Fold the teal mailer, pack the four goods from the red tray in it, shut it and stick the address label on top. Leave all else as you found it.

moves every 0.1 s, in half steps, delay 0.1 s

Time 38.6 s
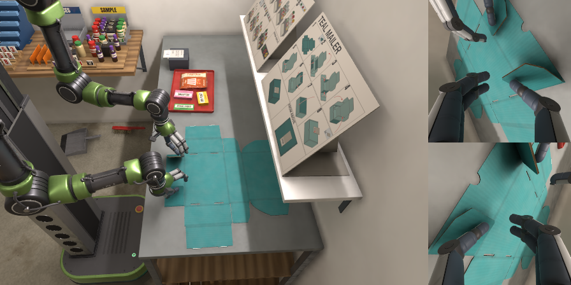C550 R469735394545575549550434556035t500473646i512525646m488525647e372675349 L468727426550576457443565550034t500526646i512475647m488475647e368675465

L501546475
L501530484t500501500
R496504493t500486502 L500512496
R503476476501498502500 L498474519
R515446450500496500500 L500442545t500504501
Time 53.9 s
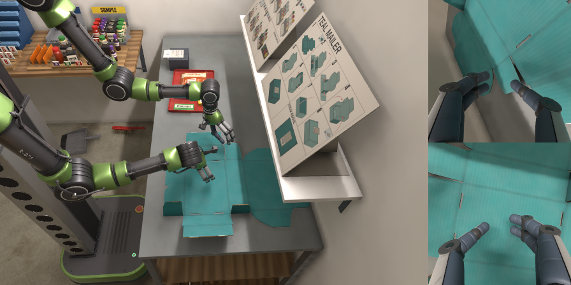C550 R497735407535594502527492404034t500474646i512525646m488525647e400673359 L517727447549575456444566550035t500527646i512475647m488475647e412668462

R499548503 L534508602502498499500
R499524498 L525524579
R498522496 L513544552
R497524495 L506548524
L502532508
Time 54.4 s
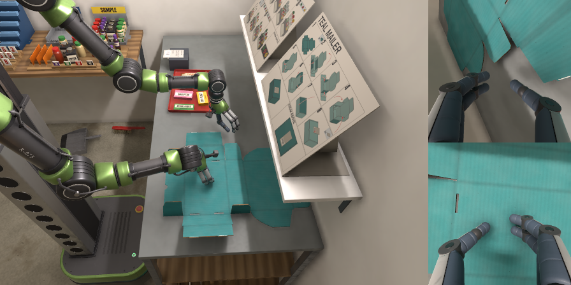C550 R497741409535594502522494403033t500475645i512525646m488526646e402673360 L522732465549575457444566550035t500526646i512475647m488475647e420664469

Rt500501500i500499500m500499501
Rt500505499i500496499m500496500
Rt500510497i500493498m500493499
Rt500512497i500492498m500491499
hold
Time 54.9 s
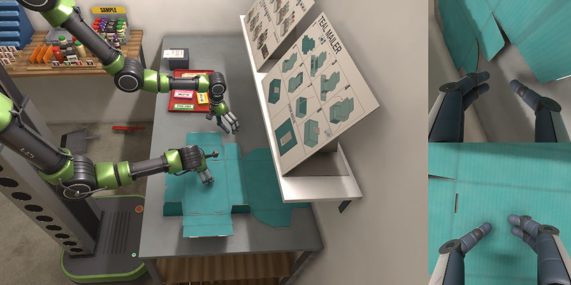C550 R497741409535594501522493403026t500480643i512521645m488526644e402673360 L522735465549576457444566550035t500526646i512475647m488475647e421663469

Rt500502500i500498500m500493501 L502500499
Rt500488504i500507503m500501504 L502500499
L502500499
Rt500487504i500507502m500502505
Rt500487503m500502505
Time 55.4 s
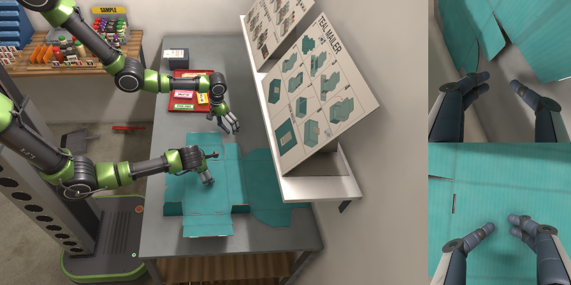C550 R497741408535594500521493403024t500482643i512523647m488524644e402673361 L523735465549576457444565550035t500526646i512475647m488475647e422663469

R496520500503498501500t500487503
Rt500487502m500502504
Rt500488502
R496518497m500502504
R497514499t500491502
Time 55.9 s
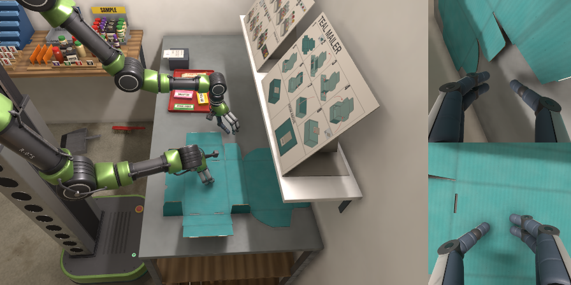C550 R497741408535594501522493403034t500474645i512525647m488525646e402673361 L523735465549576457444565550035t500526646i512475647m488475647e422663469

R496514509
R495516521m500503503
R493516535t500497501m500502502
R492518542t500499501m500498501
R493518544t500501501m500492500
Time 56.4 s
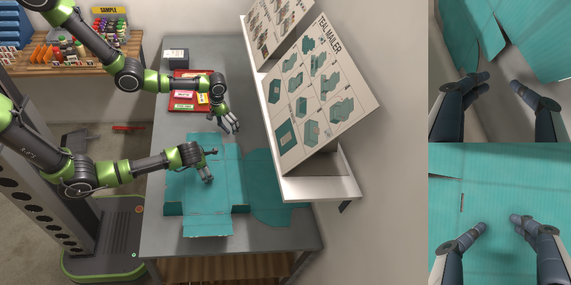C550 R496740412534594500521492403045t500468646i512525647m488536649e403673361 L523735465549576457444565550035t500526646i512475647m488475647e422663469

R492518542m500485498
R493518530t500499500m500480497
R492516520t500498500m500477496
Rm500476495
Rm500476495
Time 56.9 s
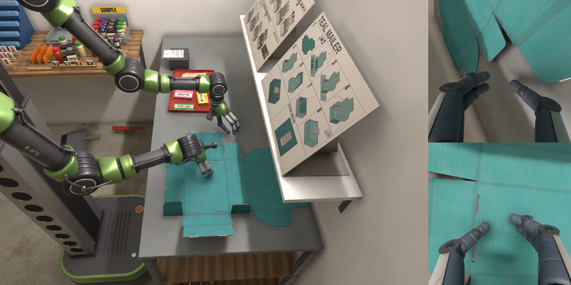C550 R496740419535594500522492403038t500475646i512525647m488535648e404672364 L523735465549576457444565550035t500526646i512475647m488475647e422663469

Rm500479496
R493514499503498501500m500486497
Rt500493502m500493499
Rt500492502m500499500
R494508492t500491502m500507502 L499500498
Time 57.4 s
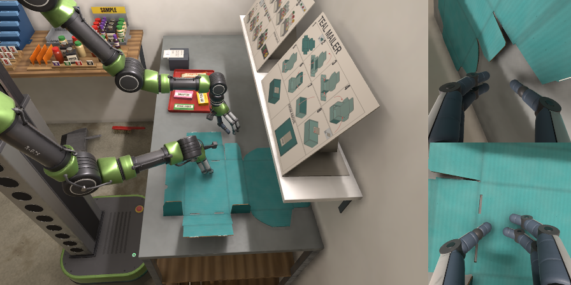C550 R496741420535594503522495403024t500478644i512525647m488512644e404672364 L523735465549576457444565550035t500526646i512475647m488475647e422663469

R497492468t500490502m500511502 L501502488
R501474436t500490502m500514503 L503504476
R507476400497500499500 L503506467498502501500
R513488381t500502500m500505501 L501506463
R511516389498502501500t500505499 L502504465
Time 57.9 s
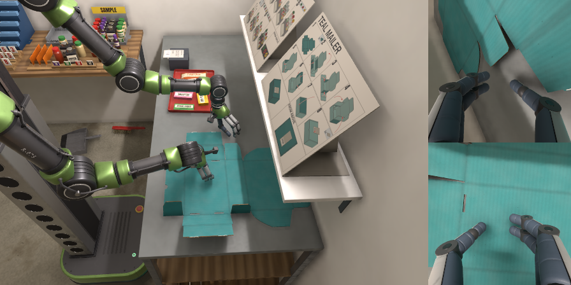C550 R497738408534594503522494403040t500468647i512525647m488525646e401673360 L524736461549576456444565550035t500526646i512475647m488475647e422663468

R510532414t500506499 L504504464
R504534451 L505506466
R502524477 L503508467
R497524490t500503500 L502506465
Rt500505500m500504502 L504504464
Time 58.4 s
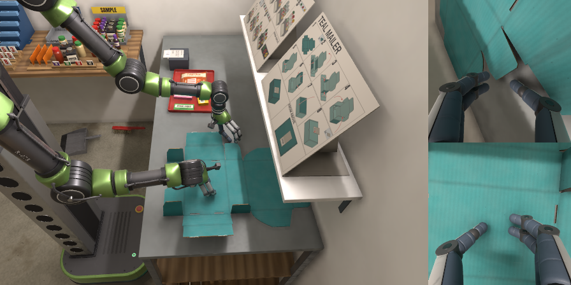C550 R499741395534594503522495403036t500470645i512525647m488522645e400673357 L524738454549575456444566550035t500526646i512475647m488475647e424662466

Rm500505502 L504498464
Rt500506500 L502492465
Rm500506503 L501482470
Rt500507500m500507503 L502472472
Rt500507500 L502462472
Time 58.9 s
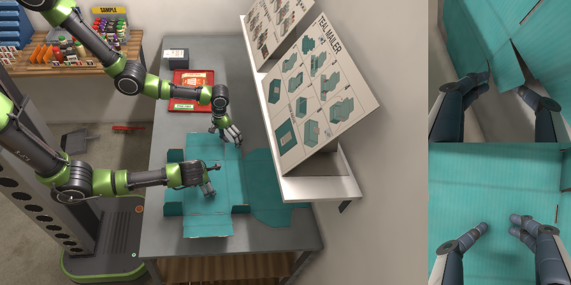C550 R499741395534594503522496403035t500471645i512525647m488522645e401673357 L525736447549575456444566550035t500526646i512475647m488475647e424662463

Rt500507500m500508503 L502454470
L501454463
Rt500506499m500508503 L503458453
L504468446
L504476437t500499500
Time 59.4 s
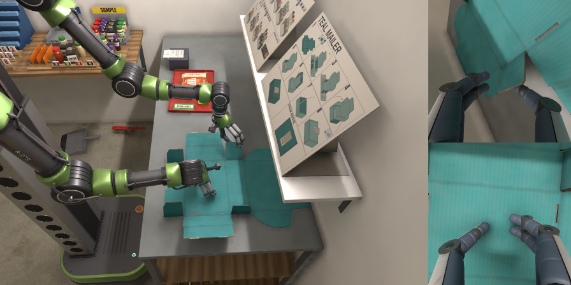C550 R499741395534594503522495403033t500475645i512525647m488524645e401673357 L525727439549576456444566550035t500527646i512475647m488475647e423663460

Rt500504500m500509504 L504486433
L502496429t500498500
R495522494500500500500t500502500 L503510431
Rt500501500m500510504 L503520431
Rt500500501 L503534436t500499499
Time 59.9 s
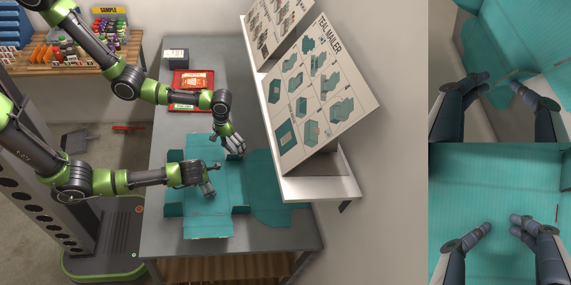C550 R499741394535594502522494403030t500477645i512525647m488523646e401673357 L526726425549576456444565550034t500526646i512475647m488475647e424661455

Rt500499501 L504542442
Rm500511505 L501548454t500500499
Rt500498501m500512505 L501546468
R495524496t500497501 L502532481t500501500
Rt500497500m500513504 L500512496
